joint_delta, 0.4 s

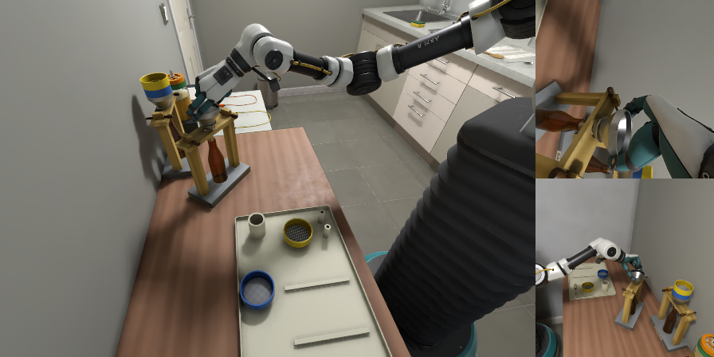R joints 27 49 83 39 -59 -45, 560 -608 296, 30 -58 -75, 90 44 2, 77, tips 15 2 124, 24 95 125, 6 95 125, -10 43 56, -22 42 50. Torso joints 435. Base. Camera 740 25 619, -37 -63 -69, -85 53 -3

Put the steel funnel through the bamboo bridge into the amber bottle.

R497497491503506496485t500519500i499491501m500491500r500500500l501500500 B500500500
